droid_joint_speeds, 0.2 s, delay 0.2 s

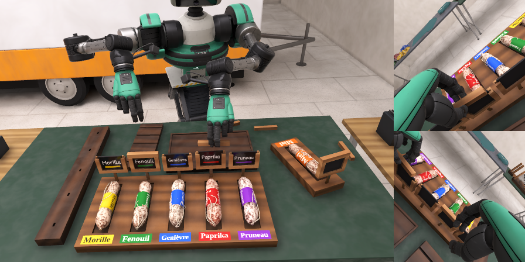R joints 107 76 -84 111 75 -73 38, 526 -325 1048, 0 0 -100, 100 -2 0, 24, tips 15 27 124, 23 67 126, 6 66 125, -10 40 66, -22 39 60. L joints 85 -4 -62 56 40 -71 33, 659 -114 988, 8 -1 -100, -94 34 -8, 8, tips 15 -35 124, 24 -58 125, 6 -58 125, -10 -43 56, -22 -42 51. Torso joints 233. Base. Camera 1283 -312 1485, -80 18 -57, 26 96 -5

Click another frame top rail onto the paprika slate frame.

[0.00, 0.01, 0.00, -0.01, 0.00, 0.01, -0.01, 0.75, 0.000, 0.000, 0.000, 0.000, 0.000, 0.000, 0.000, 0.000, 0.000, 0.000, 0.000, 0.000, 0.000, 0.000, 0.000, 0.00, -0.01, 0.00, -0.02, 0.00, 0.00, 0.00, 1.00, 0.000, 0.000, 0.000, 0.000, 0.000, 0.000, 0.000, 0.000, 0.000, 0.000, 0.000, 0.000, 0.000, 0.000, 0.000, 0.000, 0.000, 0.000, 0.00]
